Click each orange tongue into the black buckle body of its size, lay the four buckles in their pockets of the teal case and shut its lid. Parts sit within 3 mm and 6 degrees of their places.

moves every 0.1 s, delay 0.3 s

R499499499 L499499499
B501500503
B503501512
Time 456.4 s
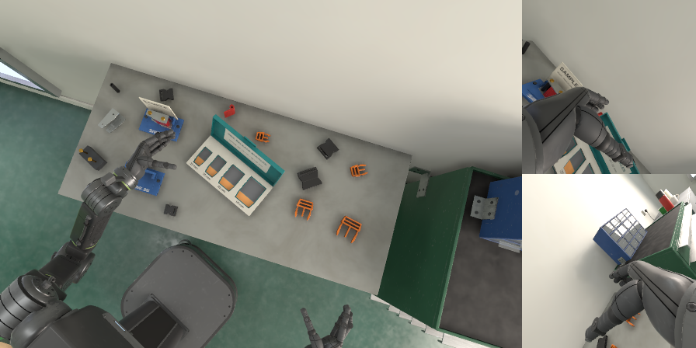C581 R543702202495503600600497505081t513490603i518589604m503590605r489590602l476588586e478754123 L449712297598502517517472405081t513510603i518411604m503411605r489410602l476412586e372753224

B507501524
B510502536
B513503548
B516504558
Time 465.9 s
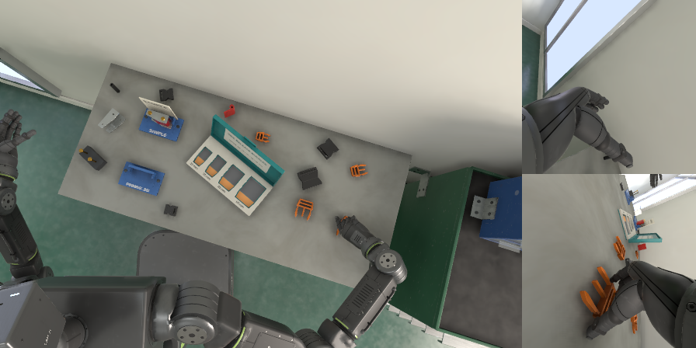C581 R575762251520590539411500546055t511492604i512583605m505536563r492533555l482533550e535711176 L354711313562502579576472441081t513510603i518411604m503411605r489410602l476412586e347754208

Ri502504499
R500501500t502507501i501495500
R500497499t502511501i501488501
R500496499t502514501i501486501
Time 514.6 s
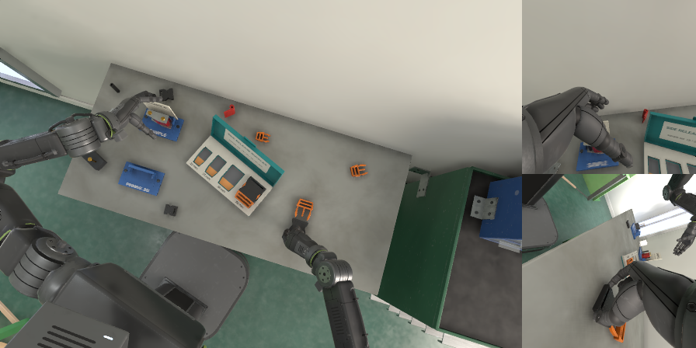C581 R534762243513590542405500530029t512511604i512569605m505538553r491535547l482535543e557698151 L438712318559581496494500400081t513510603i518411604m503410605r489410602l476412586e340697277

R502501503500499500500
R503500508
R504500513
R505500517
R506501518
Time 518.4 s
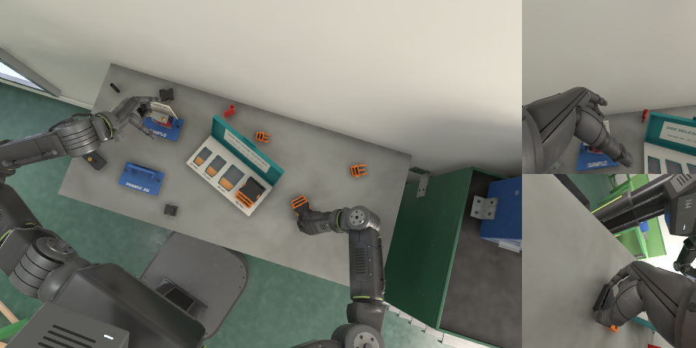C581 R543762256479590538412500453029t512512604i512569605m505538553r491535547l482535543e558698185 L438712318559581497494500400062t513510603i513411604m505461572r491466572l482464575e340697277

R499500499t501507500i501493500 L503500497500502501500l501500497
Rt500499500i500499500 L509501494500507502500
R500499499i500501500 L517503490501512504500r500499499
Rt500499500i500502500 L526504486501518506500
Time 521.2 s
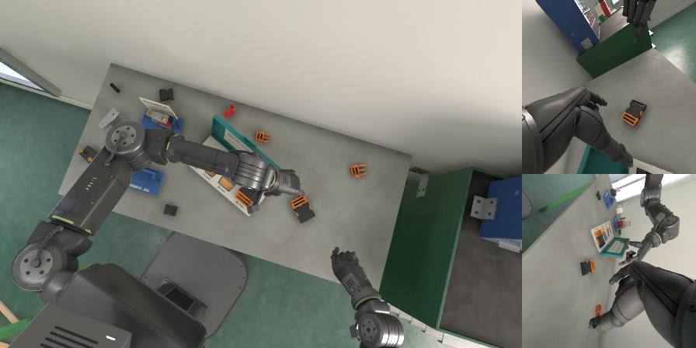C581 R563724228535583542423500564044t513501605i512577605m505537562r491534556l481534549e548678126 L523731272499599488400499497061t513511603i513411604m505463563r491466556l482467550e428700296

L510520492507524496500e513505490
R499499500500500500500 L507520493507524496500
L506520494507524496500
L506520495507524496500
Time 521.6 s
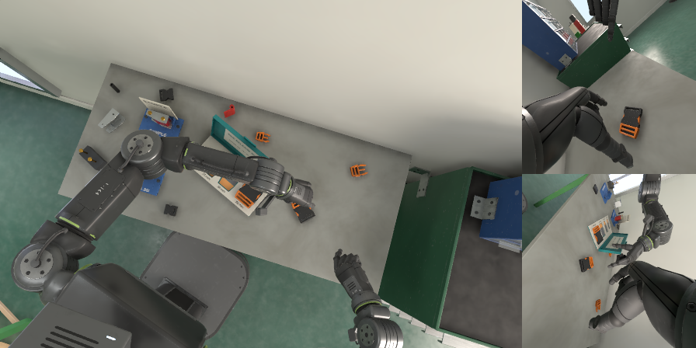C581 R564722227538583541427500568044t513501605i512577605m505537562r491534556l481534549e546677124 L531738267498600498404499528061t513511603i513411604m505463563r491466556l482467550e436700291

L506521495507524495500
L506521495507524495500
L505521494506524494500
L505520494506524494500e511504488
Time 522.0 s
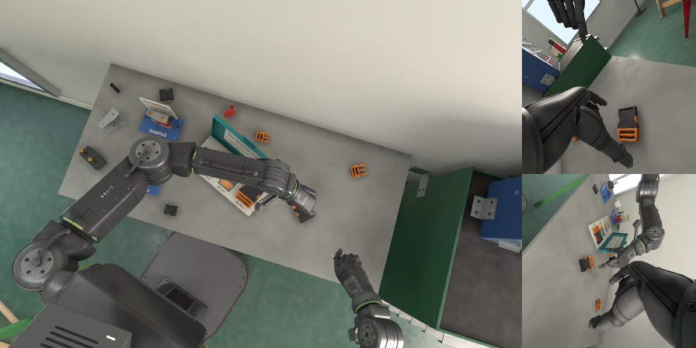C581 R564722227538583541427500568044t513501605i512577605m505537562r491534556l481534549e546677124 L534745265503600506415500553061t513511603i513411604m505463563r491466556l482467550e440703288

L505520494505523494500e512499490
L505519495505523494500e513496490
L504516496504520494500e512498490
L503512497503516495500
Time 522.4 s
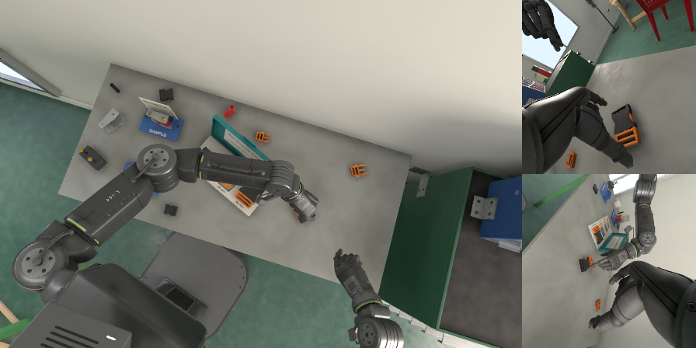C581 R564722227538583541427500568044t513501605i512577605m505537562r491534556l481534549e546677124 L536752264511599511433500574061t513511603i513411604m505463563r491466556l482467550e443706284

L502508498502510496500
hold
hold
hold
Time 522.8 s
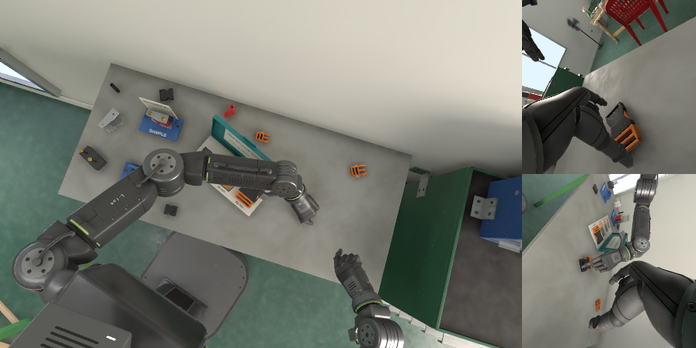C581 R564722227538583541427500568044t513501605i512577605m505537562r491534556l481534549e546677124 L538757263519598511449500586061t513511603i513411604m505463563r491466556l482467550e447705281

hold
hold
hold
R497499500 L498499500
L497498500
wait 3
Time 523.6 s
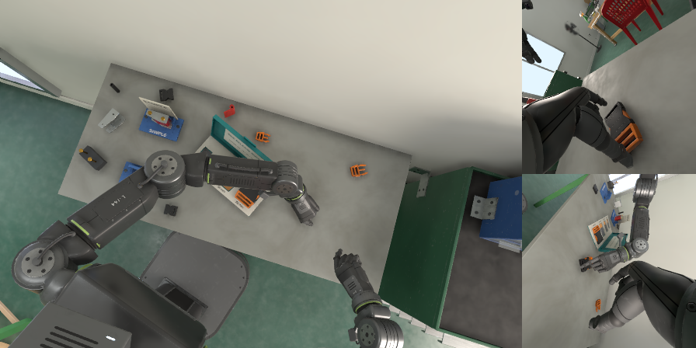C581 R564722227538583541427500568044t513501605i512577605m505537562r491534556l481534549e546677124 L539758263521597511453500588061t513511603i513411604m505463563r491466556l482467550e447706280

hold
L499507499
L500513500
L500513500
hold
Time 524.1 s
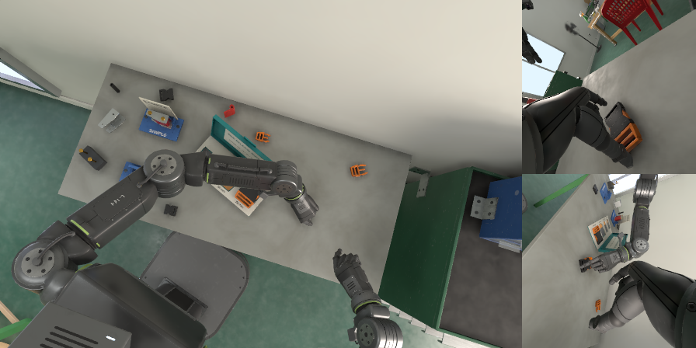C581 R563722227538583541427500568044t513501605i512577605m505537562r491534556l481534549e546677124 L539758263521597512453500588061t513511603i513411604m505463563r491466556l482467550e447706281

hold
hold
L498499499
hold
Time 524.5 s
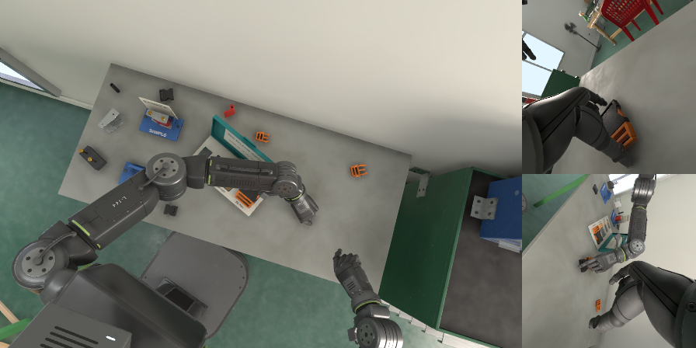C581 R563722227538583541427500568044t513501605i512577605m505537562r491534556l481534549e546677124 L539762263521597511453500588061t513511603i513411604m505463563r491466556l482467550e448707279

hold
Lt500495501i500505501
L497499499t500489501i500511501
Lt500492501i500508501
Lt500494500i500506500
Lt500495501i500506501m500500499
Lt500482501i500519501m500500498r500500498l500500498
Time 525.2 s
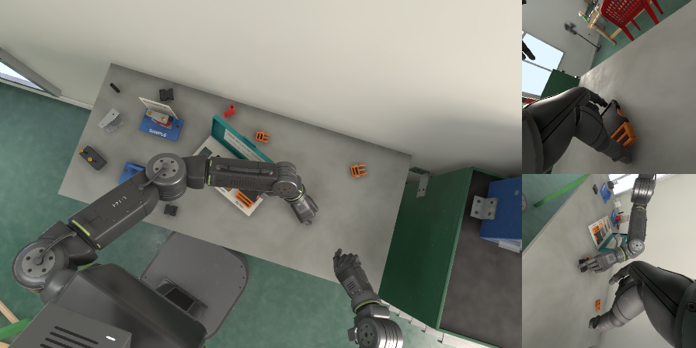C581 R563722227538583541427500568044t513501605i512577605m505537562r491534556l481534549e546677124 L539762263521597512453500588053t513505604i513417605m505463563r491466556l482467550e448708279

Lt501467499i501533498m500500497
Lt502458495i503541494m500500497r500500497l500500498
Lm500500497l501500498
Lt503457494i504542493m500500497r500500498
Li504542492r500500498l501500498
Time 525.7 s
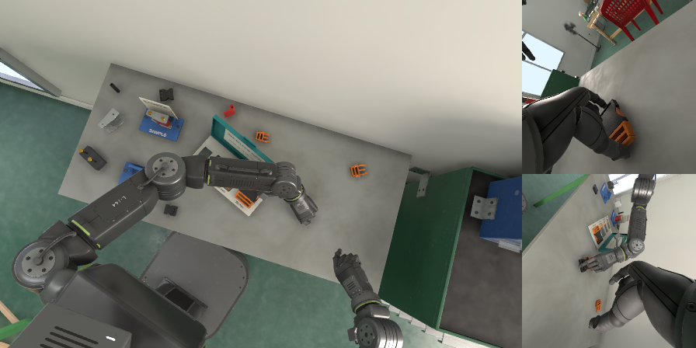C581 R563722227538583541427500568044t513501605i512577605m505537562r491534556l481534549e546677124 L539762262521597511453500588047t513502604i512421605m505463561r491466554l482467549e447708279

Lm500500497r500500498l500500498
Li503542492r500500498l500500498
Lm500500498r500500498l500500498
Lm500500498r500499498l500499498
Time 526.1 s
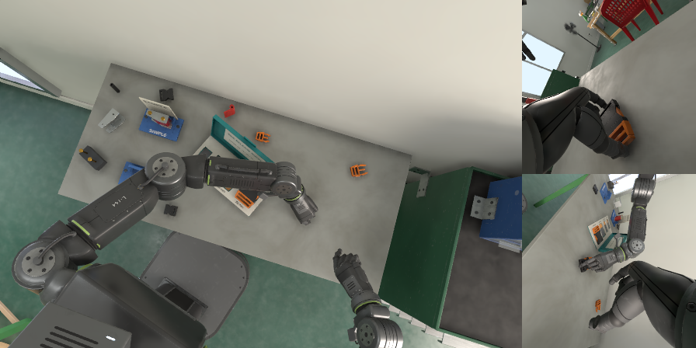C581 R563722227538583541427500568044t513501605i512577605m505537562r491534556l481534549e546677124 L539762263521597511453500588046t512500605i513421605m505463557r492466552l483467547e447708279

L499500500r500499498
L498498500500499500500t504465496i501536495m500500498r500499498l500499498
L496493501500495500500t504475499i500527498m500500498r500499498
L493485503500489500500t503485500i499517500m500500498r500499498
R498499500 L489476504499483501500m500499499l500499499
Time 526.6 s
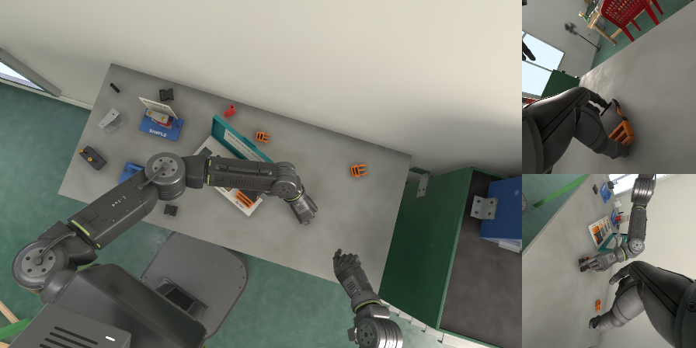C581 R563722227538583541427500568044t513501605i512577605m505537562r491534556l481534549e546677124 L538762262521597511453500588046t512500605i514421605m505463554r492466549l482466544e447708279

L486470505499479501500t500483501r500499499l500499500
L484468506498477501500t499483501e480479525
L484466506498476500500m500500501r500499500e480476524
L484466506498475500500t499483501
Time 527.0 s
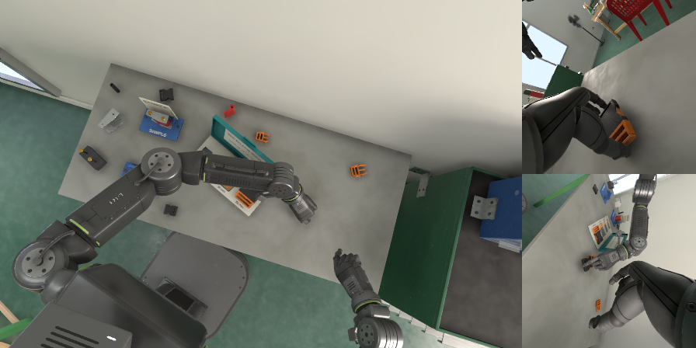C581 R564722227538583541427500568044t513501605i512577605m505537562r491534556l481534549e546677124 L537758263520597513444500583047t515502604i512422605m505463552r492465546l482465542e444706283

L484466506497475500500
L484467506497475500500i502516501
L483469506497475500500
L481472507498475500500t499482501
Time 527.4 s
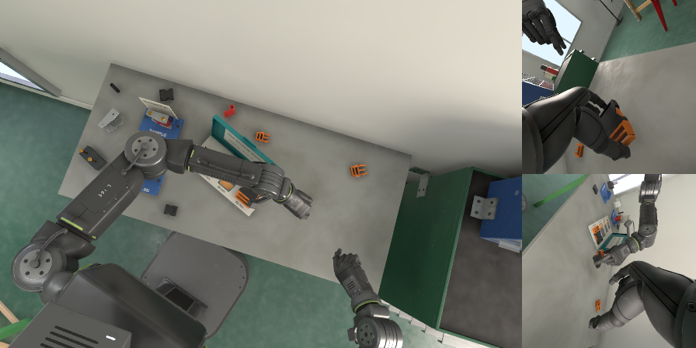C581 R563722227538583541427500568044t513501605i512577605m505537562r491534556l481534549e546677124 L532747266515597516424501565047t513502604i512422605m505462552r492464546l482465542e437699291

L478476509498475500500i501517500
L475481510498476500500t500483500
L472486511498476500500
L470491513498475500500t501483501
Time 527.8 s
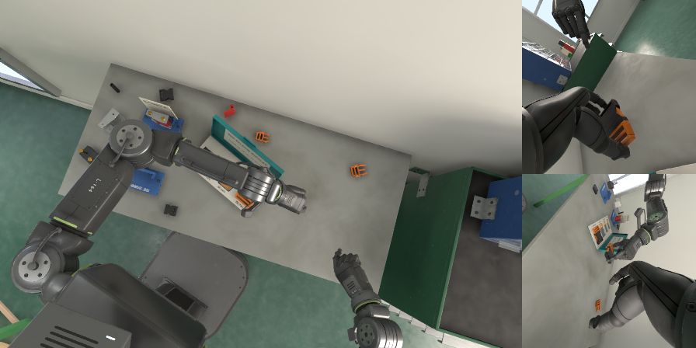C581 R563722227538583541427500568044t513501605i512577605m505537562r491534556l481534549e546677124 L527737268511598517409503541047t513501605i513421605m505462552r492464546l482465542e431693296

L468495514498475500500t502483501e478497509
L466497515498475500500
L465499515498475499500
L465501514498475499500t501483501e477497507
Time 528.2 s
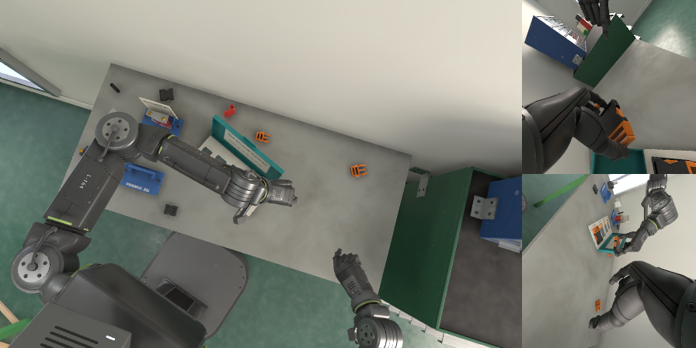C581 R563722227538583541427500568044t513501605i512577605m505537562r491534556l481534549e546677124 L518732271506598517401503515047t512501604i513421605m505462552r492464546l482465542e424691299

L466505514498475499500e479490507
L467509514498475500500e484482506
L468515513499475500500e488480505
L469521513499475500500e490483504
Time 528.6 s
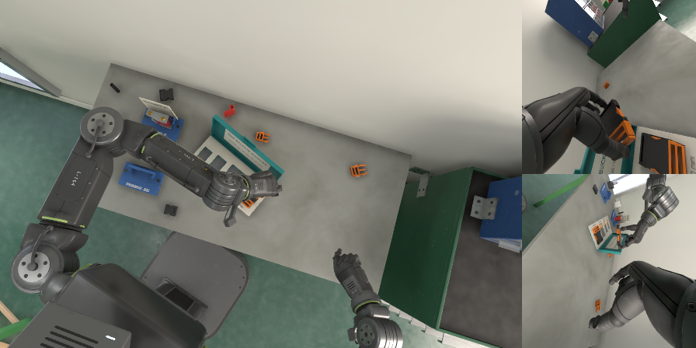C581 R563722227538583541427500568044t513501605i512577605m505537562r491534556l481534549e546677124 L507732276503599516401505486047t513502604i513422605m505462552r492464546l482465542e416691302

L471526512499476499500e494487502
L472532512499475499500e499489501
L474536511499476498500e502494500
L476537510499476498500e507496499
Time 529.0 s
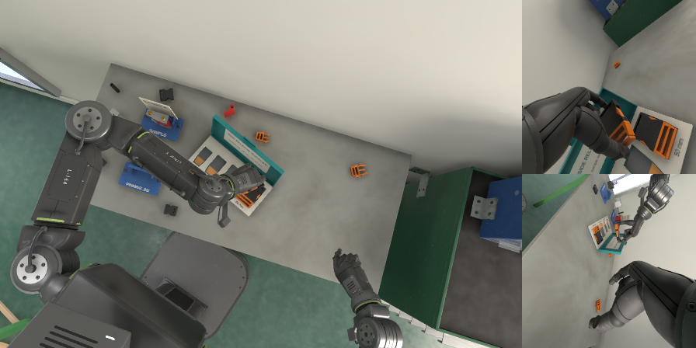C581 R563722227538583541427500568044t513501605i512577605m505537562r491534556l481534549e546677124 L497736280499599515409505459047t513502604i513422605m505462552r492464546l482465542e411686304

L478534509499479499500e509498498
L482528507500483499500e508498499
L487519505500488500500e507498499
L492510503e505498499
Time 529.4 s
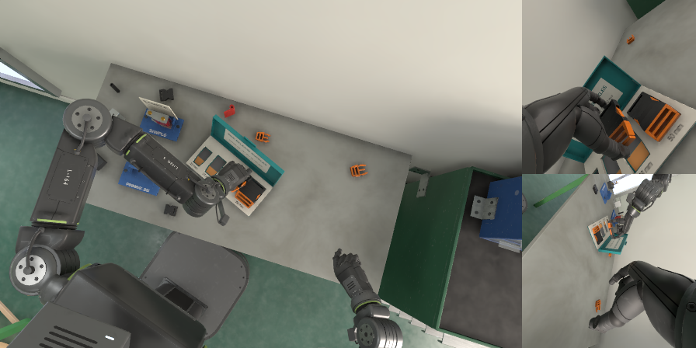C581 R563722227538583541427500568044t513501605i512577605m505537562r491534556l481534549e546677124 L489747284498599512424506435047t513502604i513422605m505462552r492464546l482465542e411683304

L496504501500497500500i500516501
hold
hold
L499499500i500517500
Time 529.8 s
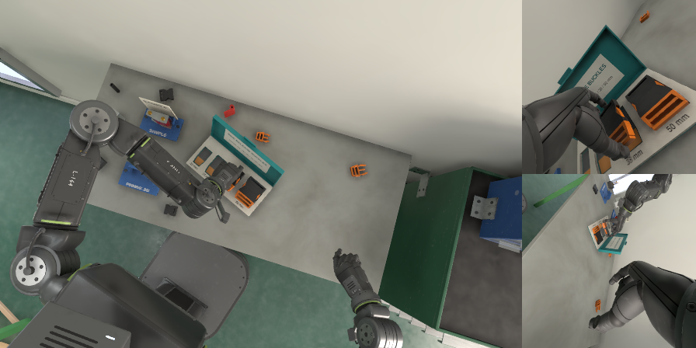C581 R563722227538583541427500568044t513501605i512577605m505537562r491534556l481534549e546677124 L484755286496599512435506425047t513502604i513422605m505462552r492464546l482465542e413683304

Lt501485501i500515500
L499501500500501498500
L498504500501501497500t501483501i501516501e500500500
L498507500501501496500t500483501i501517501e501499500
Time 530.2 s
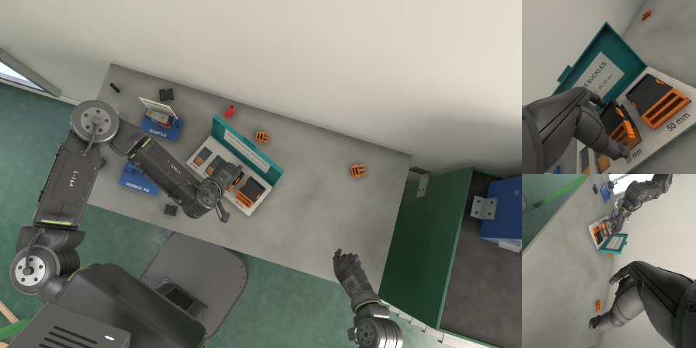C581 R563722227538583541427500568044t513501605i512577605m505537562r491534556l481534549e546677124 L484756286496599512436506423047t513501605i513421605m505462552r492464546l482465542e413683304

L499507501e505495499
L499506500
L499504500
hold
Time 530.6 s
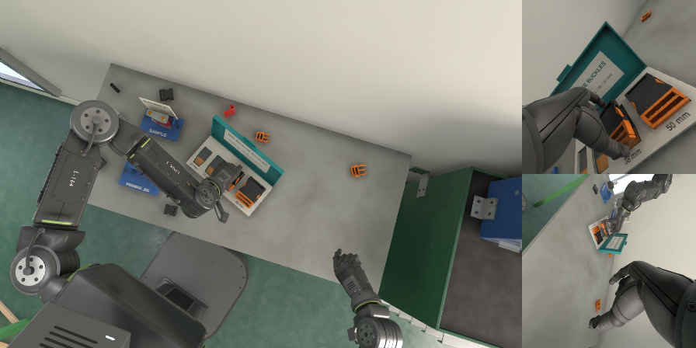C581 R563722227538583541427500568044t513501605i512577605m505537562r491534556l481534549e546677124 L484757286499599512435509424047t513501605i512421605m505462552r492464546l482465542e413683304

L498501499
L497501498
L496501498i502517500
L497502499498500502500
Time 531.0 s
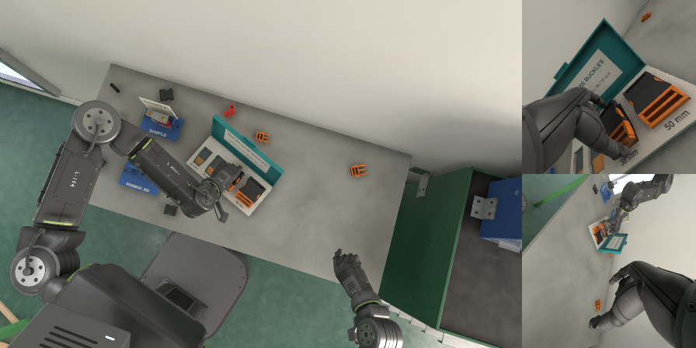C581 R563722227538583541427500568044t513501605i512577605m505537562r491534556l481534549e546677124 L484758287500599512435510424047t513501605i512421605m505462552r492464546l482465542e414682304

L498502500496500504500
L499503501495500504500t500483500
L500502501496501503500
L499501502497500502500
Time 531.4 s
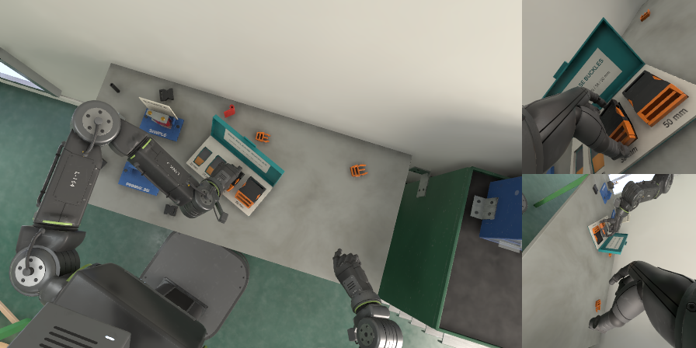C581 R563722227538583541427500568044t513501605i512577605m505537562r491534556l481534549e546677124 L483759286499599511435508424047t513501605i513421605m505462552r492464546l482465542e414682304

Lt500483501
L497500502500500500500t500497500i499501500m500501507r500502507l501502506
hold
L498500500502500501500t500496500i499502500
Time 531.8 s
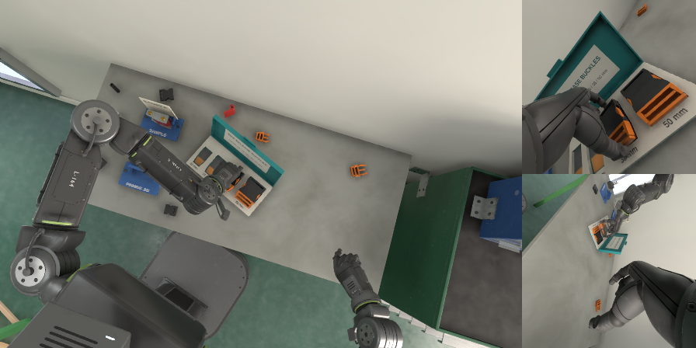C581 R563722227538583541427500568044t513501605i512577605m505537562r491534556l481534549e546677124 L484759287495600506435501424047t513502604i513421605m505462552r492464546l482465542e414681304

L499500499503500503500m500500505
L500500499504500504500t500495501i500504501r500500502l500500501
Lt500494501i500505501l500500502
Lt500494501i500506501
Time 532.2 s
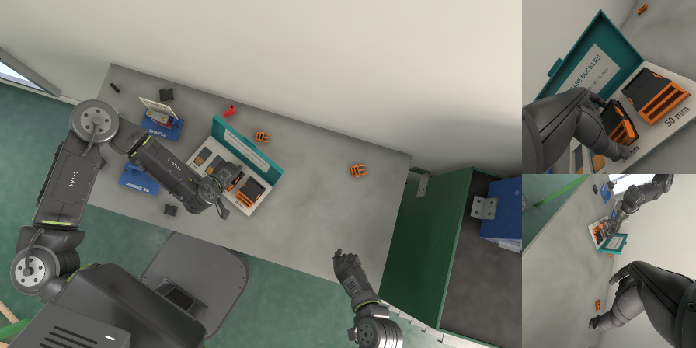C581 R563722227538583541427500568044t513501605i512577605m505537562r491534556l481534549e546677124 L483759287494600507435502424048t513502604i513419605m505463559r492466553l482467548e413681304

Lt500493501
Lt500492501i500506501
Li500507501
Lt499498501i499501501
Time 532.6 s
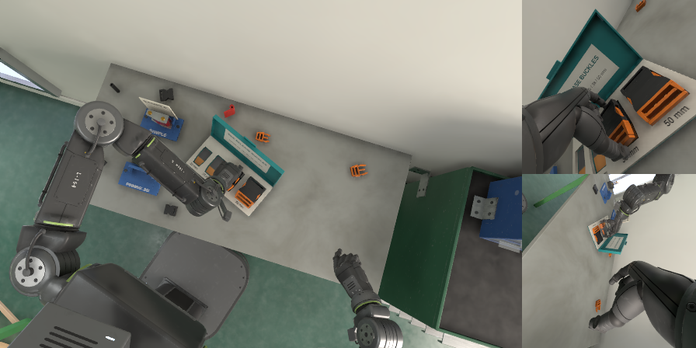C581 R563722227538583541427500568044t513501605i512577605m505537562r491534556l481534549e546677124 L483759287491599510435502424048t513502604i512420605m505463563r492466555l482467550e416681303

L499499500t499503500i500495500
Lt499505500i500494499
L498499500t500505499i501495499
Lt500504499
hold
Lt500502500
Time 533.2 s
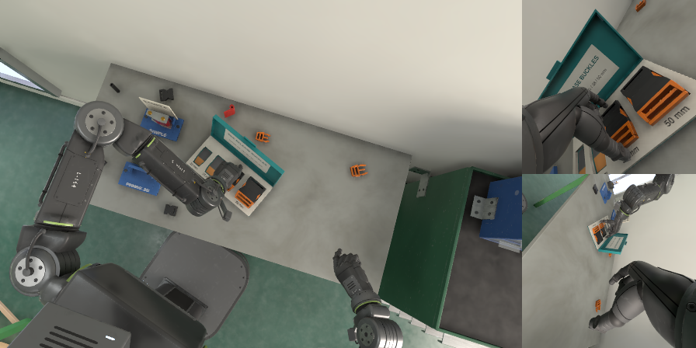C581 R563722227538583541427500568044t513501605i512577605m505537562r491534556l481534549e546677124 L483759287491599510435502424054t512506604i512415605m505463563r492466555l482467550e416681303

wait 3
R501504511500503500500t500504500i501496500l501499501 L497488502498497498500t501493501i500504501e495491502
R504510524500506500500t500503500 L494475505496493495500t501487501i500510501e488476503
R509517540500510500500t500508500i501491500m500500498r500500498l501500499 L490458509493489491500t500487500i499512500e478464503
R512524551500513500500t500499500i500499500m500500501r500500499l501500500 L487447512492485489500t500497501i500503501m500500499e466468504
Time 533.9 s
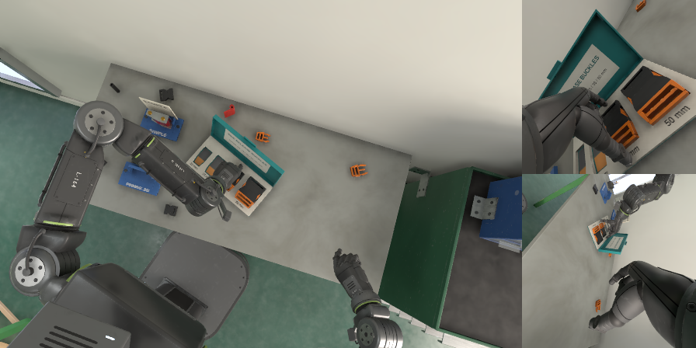C581 R563722227538583541427500568044t513501605i512577605m505537562r491534556l481534549e546677124 L483759287491599510435502424059t512509604i513413604m505463563r492466555l482467550e416681303

R513528558500514500500t500501500m500500501r501500500l500500501 L484440515491483487500t500492500i500509500m500500498r500500499l500500499
R513531560500514499500t500499500r500500501l500500501 L480439518491482487500t500499500i501500500m499500500r500501501l500501500
R513533560501513499500 L473444525492482486500t500493499i500505499m500500499r500501500l500500499
R513534559501513499500i500501500e515521561 L466452532493482486500t500490499i500508500m500500498r500500498l500500498
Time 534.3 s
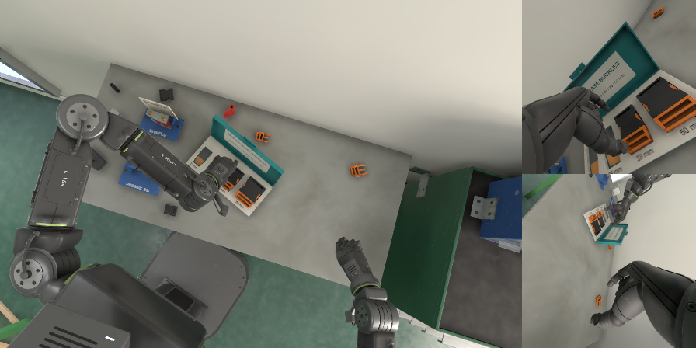C581 R567727237541583537433500575035t513506605i513570605m505537561r491534555l482533549e552680134 L481748289498600504443502418041t513497605i512423606m505463562r492466555l482467550e410672304

R513535559501512499500e511520564 L458466540494483486500t501485498i501514499l501500498
R514535559501513499500e506522565 L452478547495484487500t500505500i500497500m500500502r500500501l500500501e424505486
R514534560500515499500 L449489550496486488500e426510480
R514533560500517499500 L447495552497487489500i499491500
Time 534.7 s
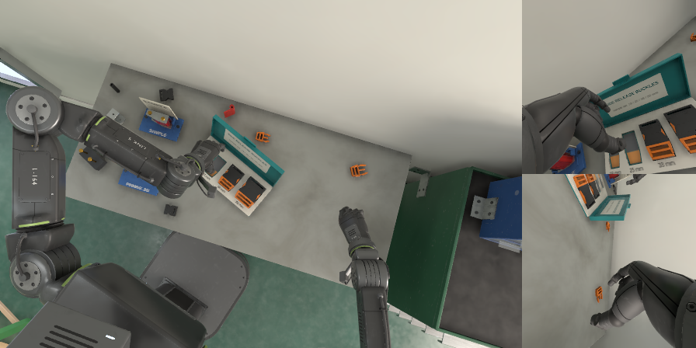C581 R572738257546584530445500584037t513505605i513573605m505537563r492534556l482533550e559687153 L474730296514599495461501408031t513490605i513430606m505463561r492466554l482467549e391666304

R513531558500519499500 L447499551498488490500
R513527553501519499500 L447500551498488490500
R510521543501517499500 L447500551499488490500
R507514531501513499500 L448500551499488490500
